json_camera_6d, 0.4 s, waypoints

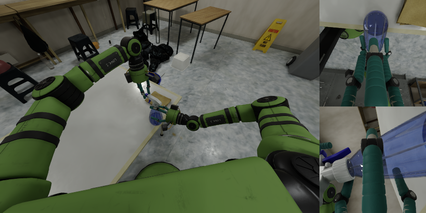R -35 22 619, -90 -27 35, 24 37 90, 78. L -78 -67 566, 14 70 70, 8 -71 70, 28. Camera 654, 0 -57 -82
{"right": {"position": [-0.035, 0.022, 0.619], "rotation": [0.371, -0.889, 0.268, 0.244, 0.372, 0.896], "gripper": 0.078}, "left": {"position": [-0.078, -0.067, 0.566], "rotation": [-0.987, 0.038, 0.158, 0.085, -0.709, 0.700], "gripper": 0.028}}

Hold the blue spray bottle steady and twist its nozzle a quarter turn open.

{"right": {"position": [-0.034, 0.024, 0.622], "rotation": [0.373, -0.887, 0.274, 0.248, 0.379, 0.891], "gripper": 0.102}, "left": {"position": [-0.079, -0.069, 0.566], "rotation": [-0.987, 0.036, 0.154, 0.084, -0.702, 0.707], "gripper": 0.040}}
